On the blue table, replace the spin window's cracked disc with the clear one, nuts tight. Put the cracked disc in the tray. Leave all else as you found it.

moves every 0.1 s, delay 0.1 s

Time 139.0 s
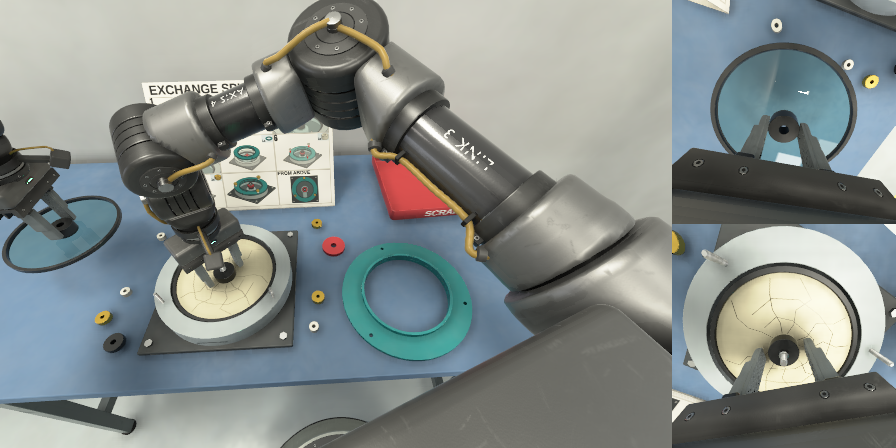C548 R445621325501600500430500429054e502530332 L366606342500600500511500401039e382528282

R501499500
R500499500500500501461
R500499499
hold
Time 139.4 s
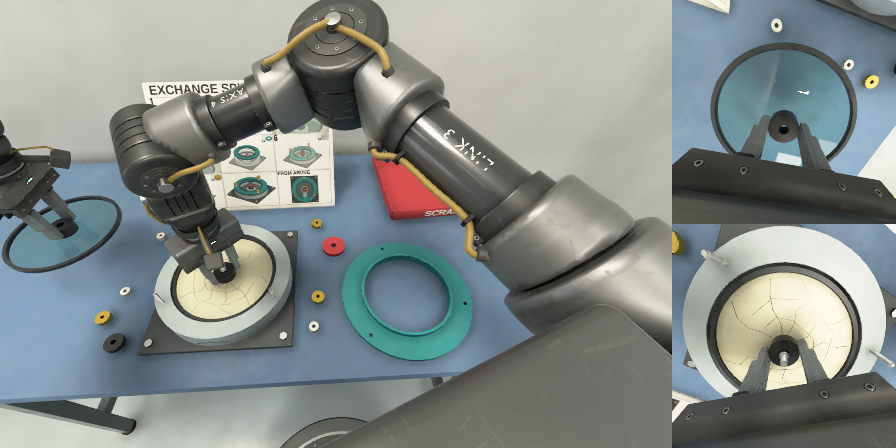C548 R445621325500600500430500429039e502530332 L366606342500600500511500401039e383528282

hold
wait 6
R501494499
R501488499
R500484499
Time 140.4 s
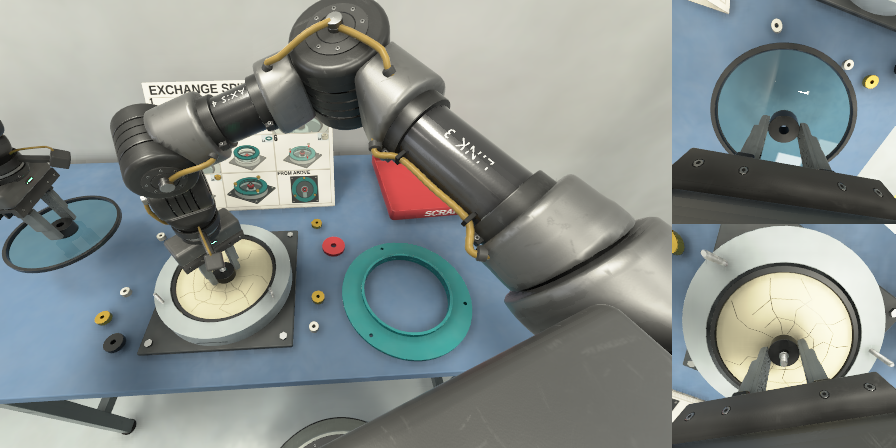C548 R445620325500600500430500429039e503528332 L366607341500600500511500401039e383528282

R500484499
R500484499
R500484499 L502498499
R500483499e501487496 L508497498
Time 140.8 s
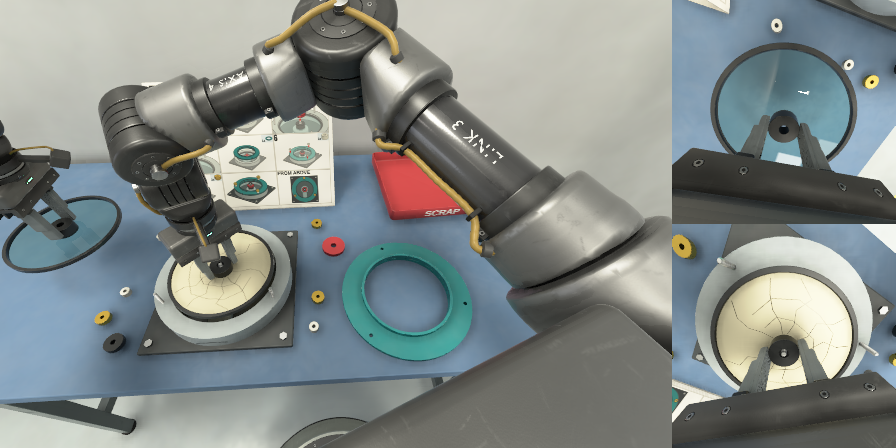C548 R445614325500600500430500429039e503525331 L366606341500600500511500401039e382528282

R501482500e502486496 L517497496
R502483500e502487496 L532496493e492487489
R505484501 L544496490e493485488
R515486507 L553494488e497483491
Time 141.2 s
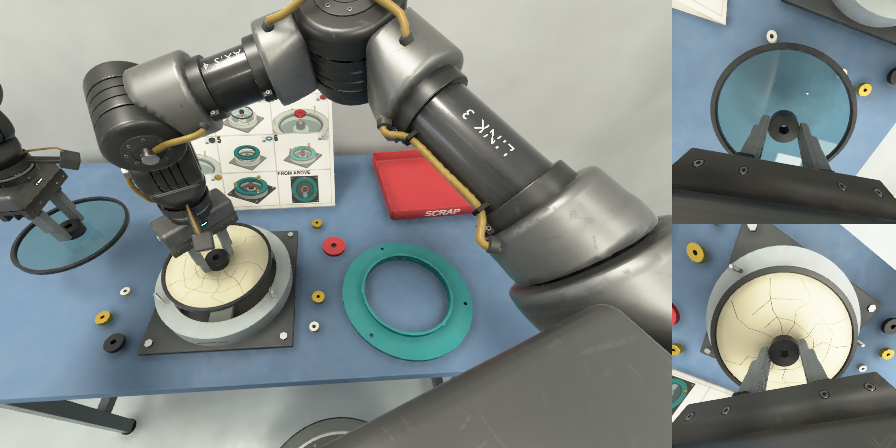C548 R445608325500600500430500429039e505520330 L375606340500600500511500401039e380524278

R526489514 L557495487e502485495
R538492522 L559496488e506487499
R547495526 L560497488
R551496529 L560497487
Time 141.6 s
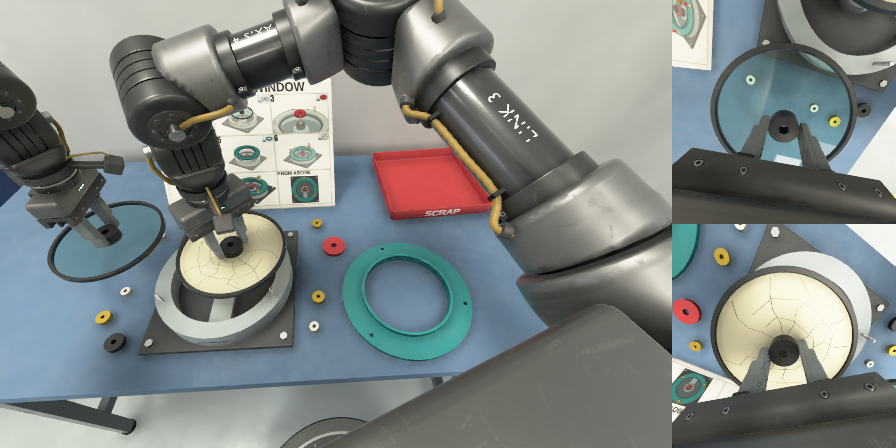C548 R457605331500600500430500428039e518517337 L397605335500600500511500401039e381519278

R551498530500499499500 L560497487e518489509
R550499530 L559498487e523488511
R550500530 L558498487e525491513
R550500531 L556500488e524497514
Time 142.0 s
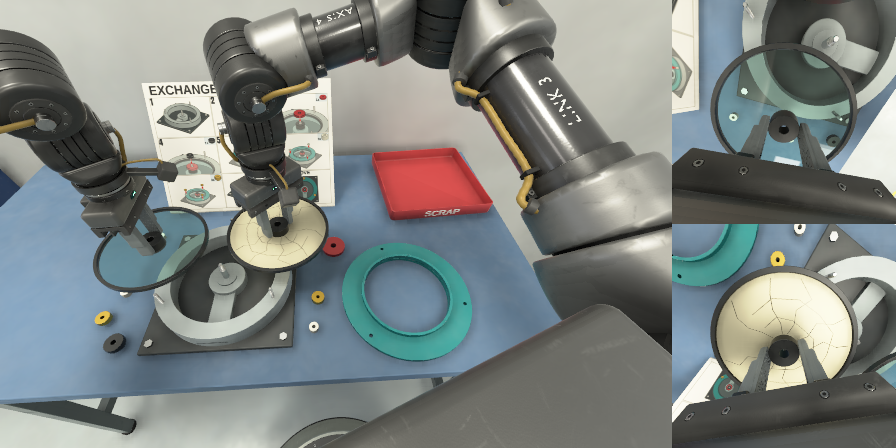C548 R477605343500600500431500428039e538516344 L420605330500600500511500401039e389515282

R550501531 L552500489e524499514
R548501531 L543502490e521501513
R548502531500499500500 L534503492e518502511
R548502531 L523504494e513503508
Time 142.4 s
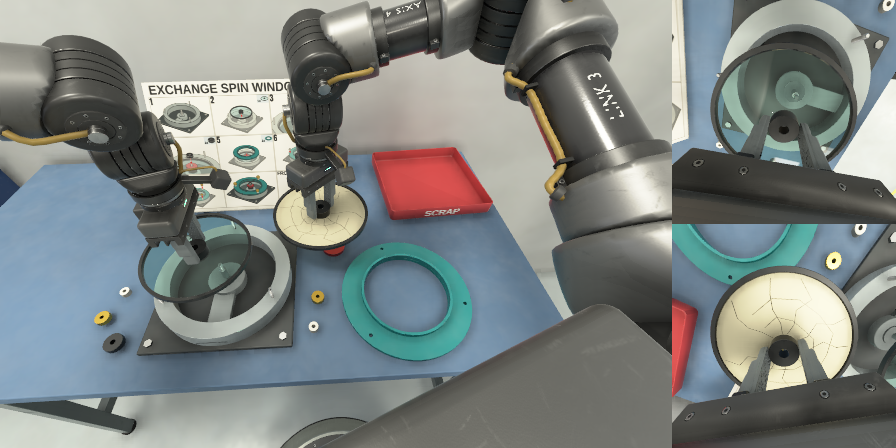C548 R497606356500600500431500428039e556517347 L440606326500600500511500401039e398516287

R548503531 L515504496e508504505
R548503533 L507502498e504502503
R548503533 L502500499e501500501
R547503533 Le500499500
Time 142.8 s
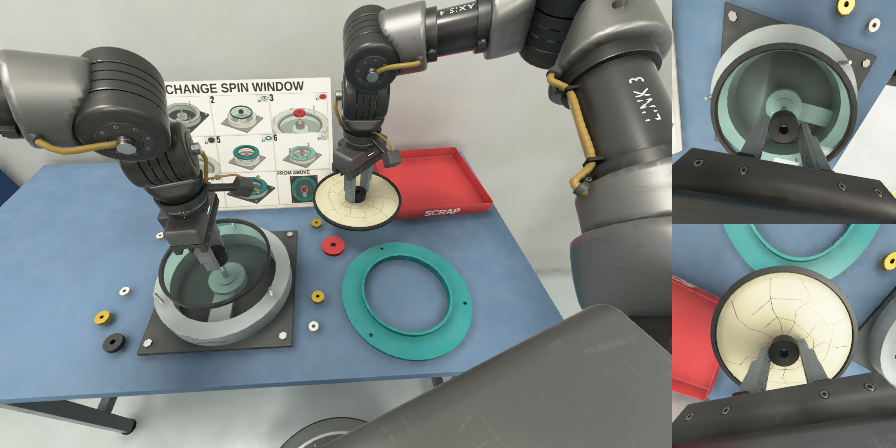C548 R516608369500600499432500427039e572519346 L445607325500600500511500401039e400517288

R547504533
R546505533
R545506533
R545506534501499500500
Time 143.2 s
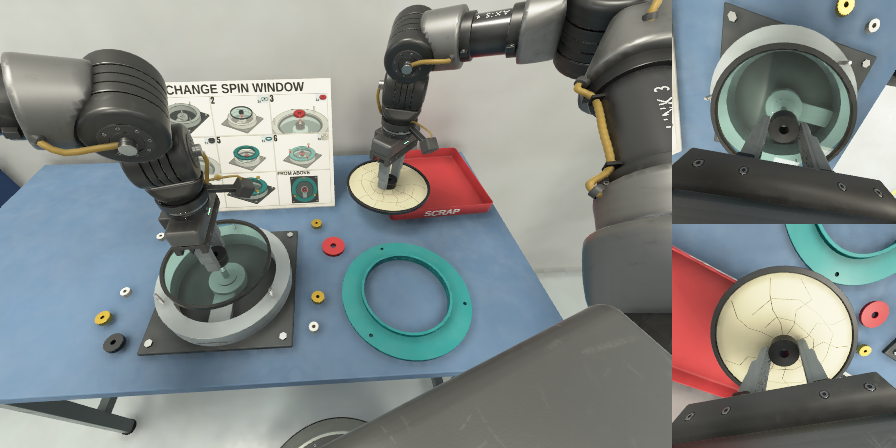C548 R536610383500600499432499427039e581523345 L445608325500600500511500401039e400517288

R545506535e509506499
R542507532e503506501
R539507530e502512503
R532508525e500516505
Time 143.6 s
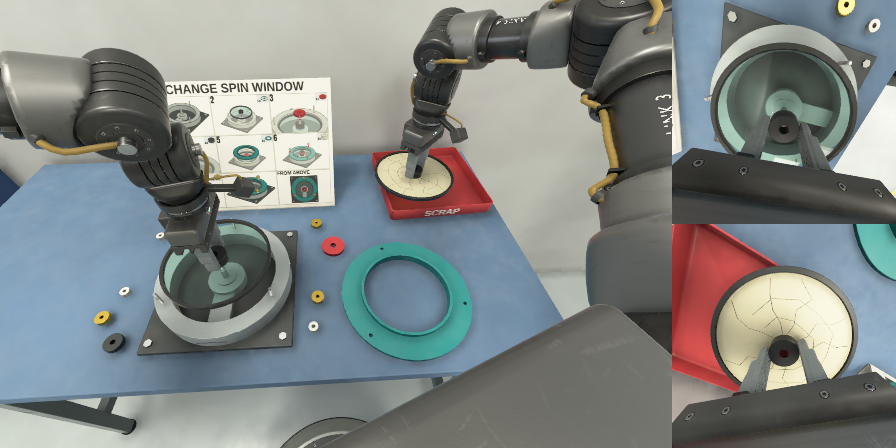C548 R553613396500600500432499426039e584526346 L445607325500600500511500401039e400517288

R525508519
R516508513
R509506508
R503503503
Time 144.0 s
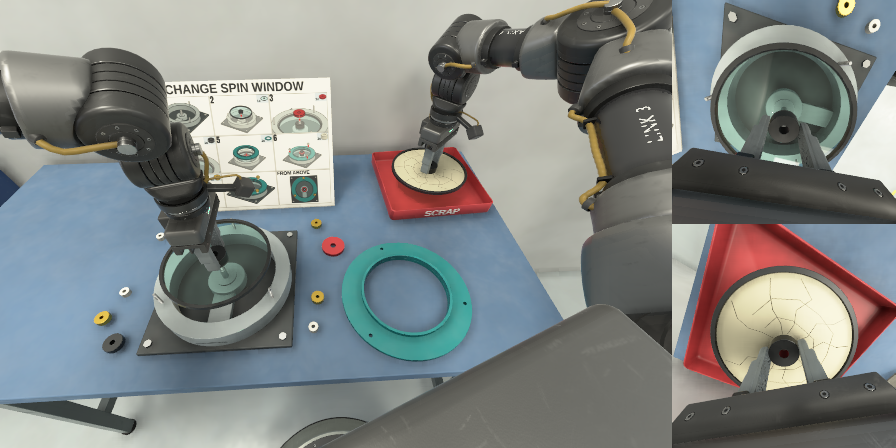C548 R563617404500600500432500426039e583531347 L445607324500600500511500401039e400517288

hold
hold
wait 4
L500498498
hold
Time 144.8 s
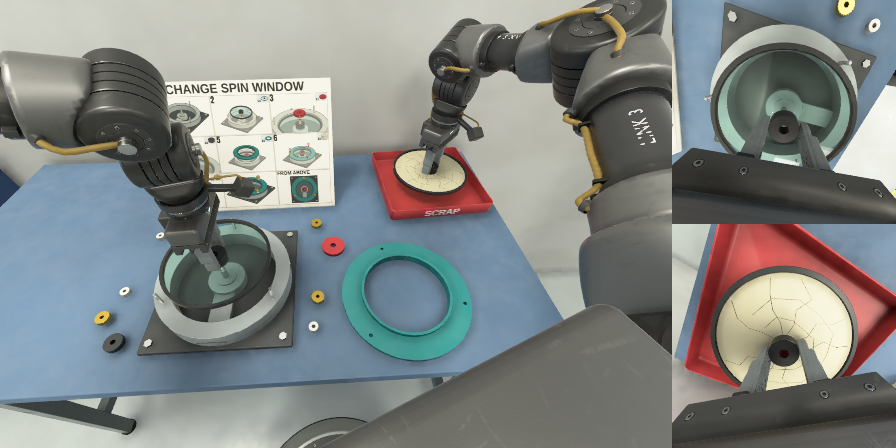C548 R563618404500600500432500426039e583531347 L445607325500600500511500401039e400517288

hold
hold
R500505499 L499503500
R500511499 L499508500
R500518499 L500514500
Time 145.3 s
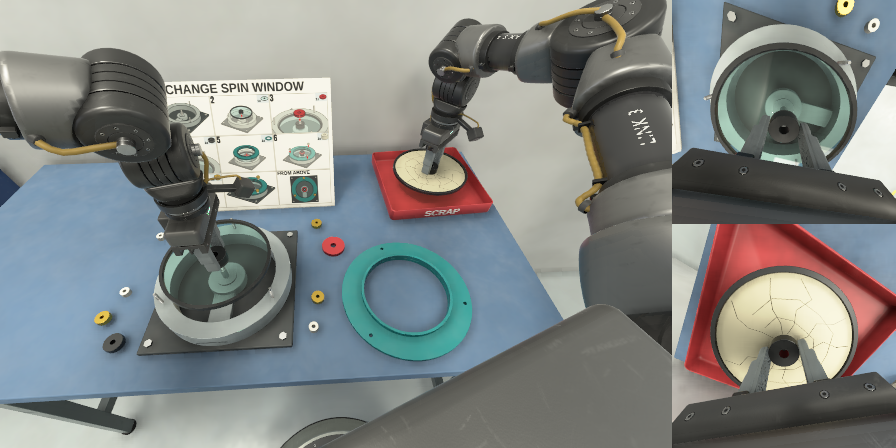C548 R563620405500600500432500426039e583533348 L445608324500600500511500401039e399518289

R499520500e502518503 L500515500
R500518499 L500513499
R500512499 L500509499
R500504499
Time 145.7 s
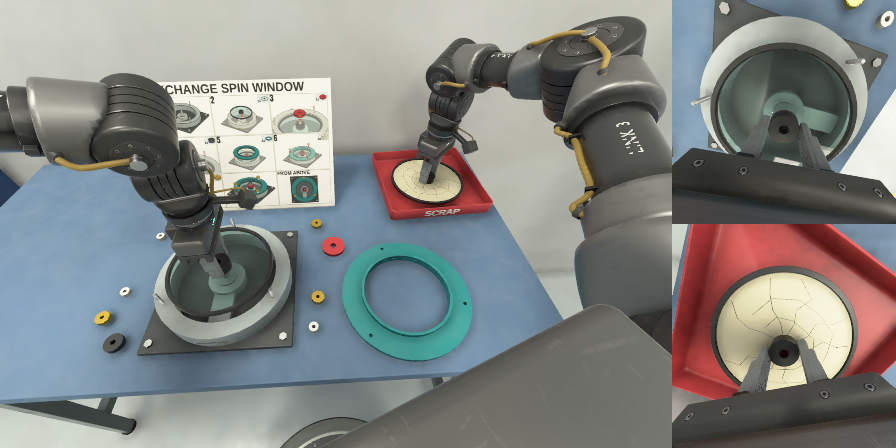C548 R563628404500600500432500426039e583539349 L445615324500600500511500401039e399522290

hold
hold
hold
R500500499500500500512 L500505499
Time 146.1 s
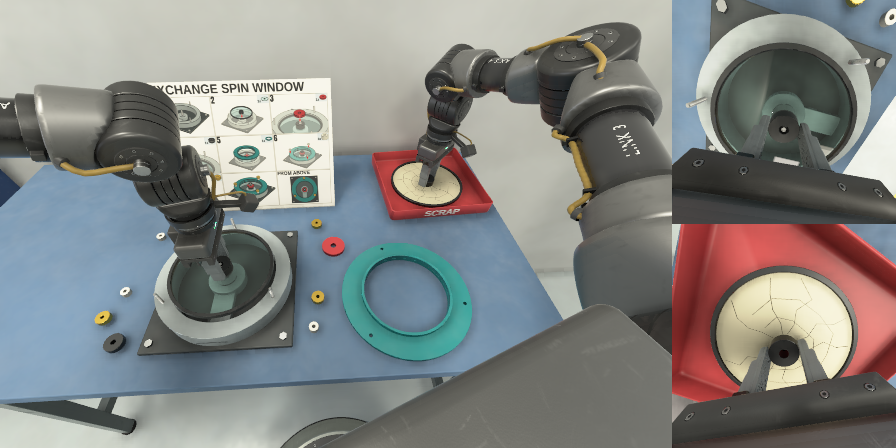C548 R564629404500600500432500426039e583539349 L445615324500600500511500401039e399522290

L500511499
L500514499
L500511499
L500506499
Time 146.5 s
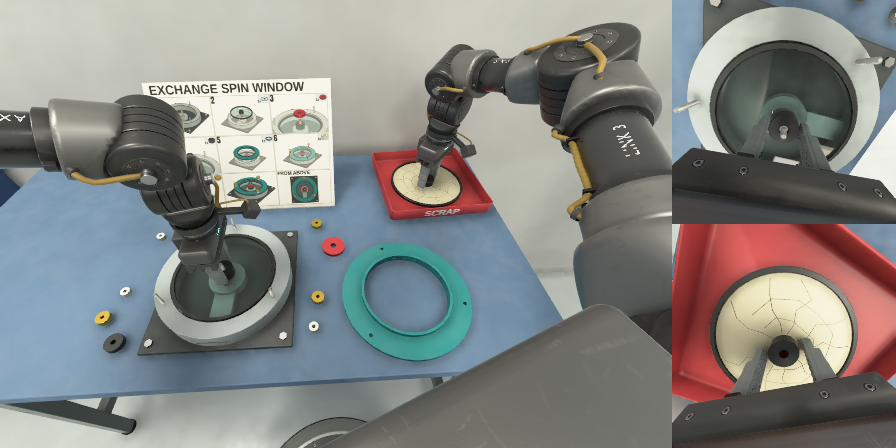C548 R564629404500600500432500426051e583539349 L445621324500600500511500401039e399526292

R500498500
R500492500
R499484499500500500514
R498479498
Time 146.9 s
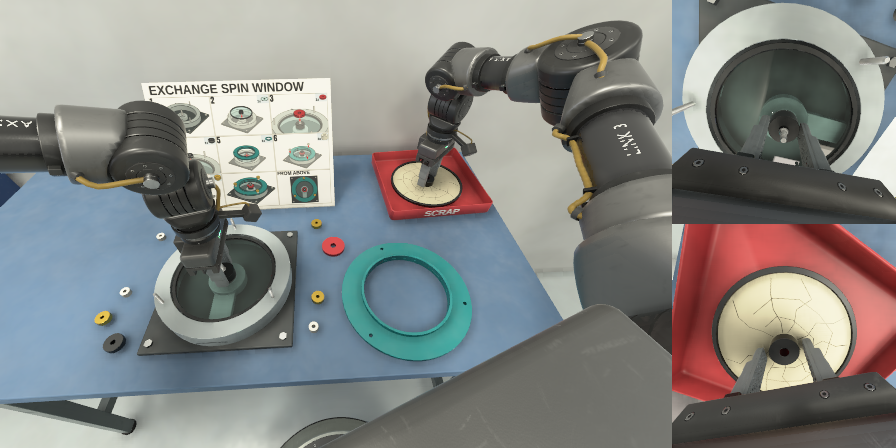C548 R563626404500600500432500426051e583537349 L445621324500600500511500401039e399527292

R495479495
R486483487
R475487478
R465492469
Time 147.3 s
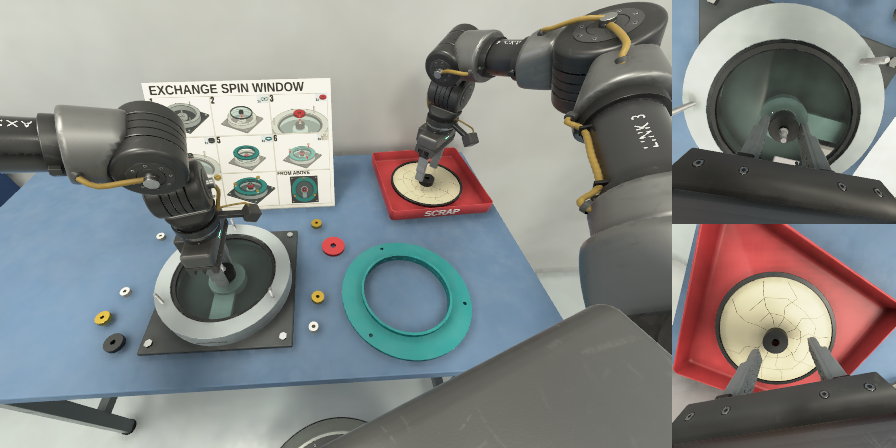C548 R558619400500600500432500426065e585533347 L445621324500600500511500401039e399527292

R459495464
R457498462
R455500461
R455502461499501500500e487497503
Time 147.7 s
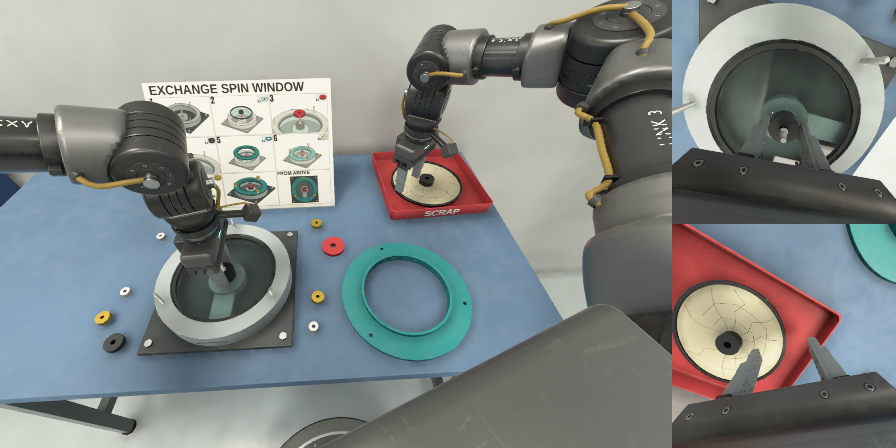C548 R541618385500600501432501426065e585531347 L445621324500600500511500401039e399527292

R455503460e481495504
R455503461e476491504
R456504462e473491504
R456506461e469496505
